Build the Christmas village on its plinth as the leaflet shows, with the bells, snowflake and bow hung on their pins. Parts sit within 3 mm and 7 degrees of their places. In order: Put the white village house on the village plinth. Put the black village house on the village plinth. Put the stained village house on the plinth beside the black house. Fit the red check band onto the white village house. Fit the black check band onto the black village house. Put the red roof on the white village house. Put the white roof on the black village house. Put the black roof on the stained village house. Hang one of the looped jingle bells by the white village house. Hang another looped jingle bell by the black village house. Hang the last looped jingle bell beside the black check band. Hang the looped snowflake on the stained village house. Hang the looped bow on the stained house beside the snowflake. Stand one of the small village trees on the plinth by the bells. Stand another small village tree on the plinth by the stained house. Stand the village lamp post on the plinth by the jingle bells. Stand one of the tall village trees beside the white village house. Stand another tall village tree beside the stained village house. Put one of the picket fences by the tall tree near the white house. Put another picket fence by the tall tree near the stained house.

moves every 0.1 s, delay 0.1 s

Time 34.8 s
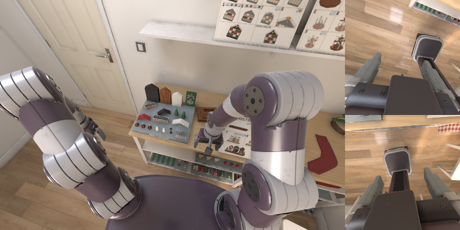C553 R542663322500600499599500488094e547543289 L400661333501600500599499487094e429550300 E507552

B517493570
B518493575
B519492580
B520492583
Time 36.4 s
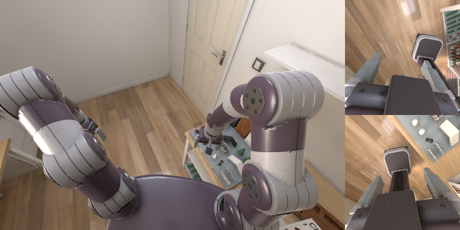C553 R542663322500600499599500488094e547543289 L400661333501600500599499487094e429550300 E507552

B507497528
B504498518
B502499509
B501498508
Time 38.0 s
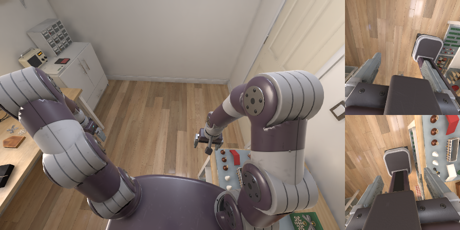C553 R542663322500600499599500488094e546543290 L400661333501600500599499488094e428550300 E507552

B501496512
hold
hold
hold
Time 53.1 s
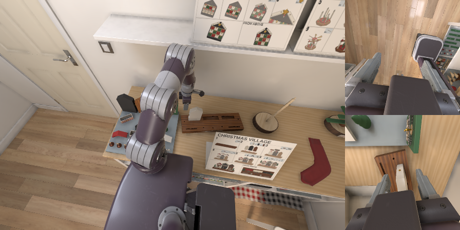C559 R518691382500600502498498600075e506574346 L393659136500600501517499599094e428547162 E420559

R445494507500503501500
R445495507501503501500
R444497507501503501500
R444498507
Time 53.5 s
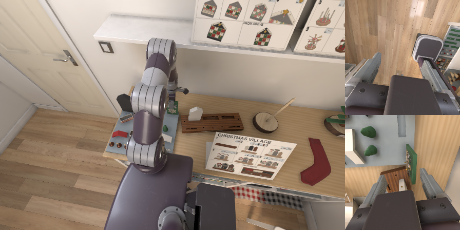C559 R496689385501600503501497600077e492570348 L393659136500600501517499599094e428547162 E420559

R444499507500502501500
R444499507500503501500
R445499508501503501500
R445499508501503501500
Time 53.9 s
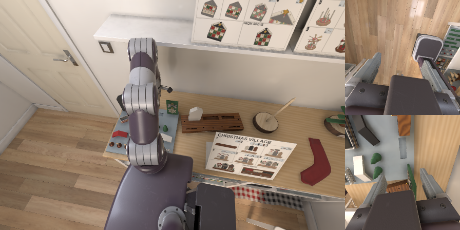C559 R473688388501600503505497600077e477571350 L393659136500600501517499599094e428547162 E420559

R445499507
R444499507501502501500
R445498507501503501500
R445497507
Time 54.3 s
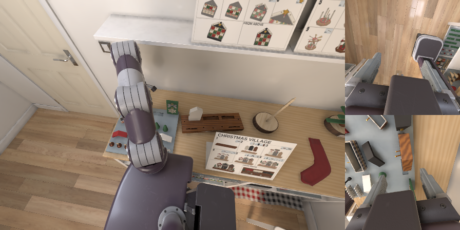C559 R450688391501600504509496600077e462573349 L393659136500600501517499599094e428547162 E420559

R445496507501502501500
R445496507501503501500
R448496507
R454496506500502501500
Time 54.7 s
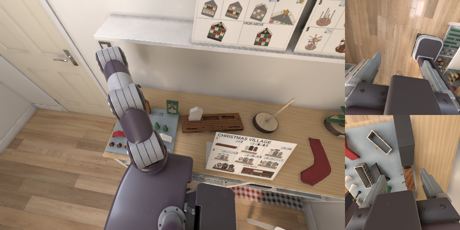C559 R428687393502600505513495599077e450578348 L393659136500600501517499599094e428547162 E420559

R464498506500502501500
R475500505
R487501503501501501500
hold
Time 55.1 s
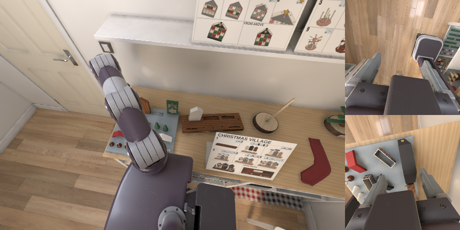C559 R414687396502600505514495599077e442584347 L393659136500600501517499599094e428547162 E420559

hold
hold
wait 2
R502499499
hold
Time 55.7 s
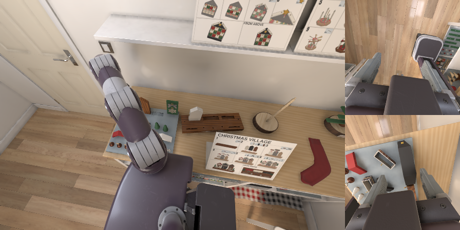C559 R413687396501600505515495599077e441585347 L393659136500600501517499599094e428547162 E420559

R502499499
hold
hold
hold
R502505504
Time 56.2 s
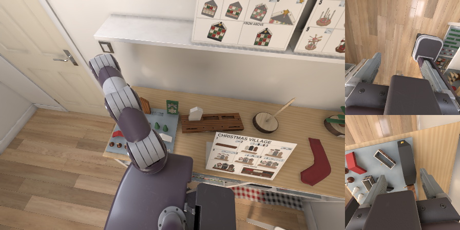C559 R414687396501600505515495599077e441584347 L393659136500600501517499599094e428547162 E420559

R503511507499500500500
R503516507
R502518504
R502519501
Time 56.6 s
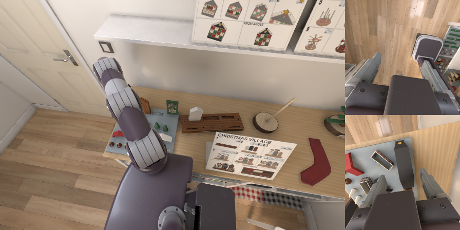C559 R414692398501600504515496599077e441589349 L393659136500600501517499599094e428547162 E420559

R501518499
R501516499
R500513500
R501508499
